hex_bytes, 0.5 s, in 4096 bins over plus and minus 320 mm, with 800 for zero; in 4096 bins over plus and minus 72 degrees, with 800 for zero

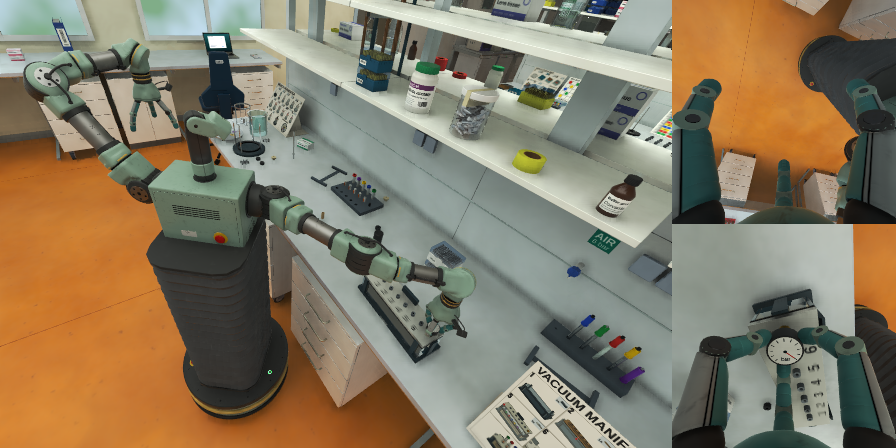R 417 869 542, 0 100 -1, -97 0 25, 35, tips 0 -24 145, 23 13 146, -23 13 145. L -653 537 1159, 0 100 0, 100 0 -9, 142, tips 0 82 147, 71 -41 147, -71 -41 147. Base. Camera 1903, 7 64 76, 99 -11 0

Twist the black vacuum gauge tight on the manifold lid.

80B8058017F87FFE49DB38008008007FA809800800800800800800800800800800000800800800800800800800800800800800800
